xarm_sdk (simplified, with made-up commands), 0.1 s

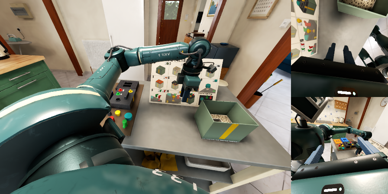R 332 -126 423, -36 93 -7, 86 36 36, 110. L 455 206 168, 1 -1 -100, -74 -67 0, 27. Base. Head 48 39. Camera 87 64 454, 52 58 -63, 74 -67 0
right.set_servo_cartesian([331.7, -125.8, 423.1, 100.9, -68.3, -169.2])
right.set_gripper_position(850)
left.set_servo_cartesian([454.5, 206.0, 168.2, -179.9, -0.6, -48.1])
left.set_gripper_position(206)
base.move(0.0, 0.0, 0.0)
head.move(47.9, 39.0)

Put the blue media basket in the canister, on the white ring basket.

right.set_servo_cartesian([331.7, -125.7, 423.1, 100.9, -68.3, -169.2])
left.set_servo_cartesian([427.5, 252.1, 163.2, -180.1, -0.3, -48.1])
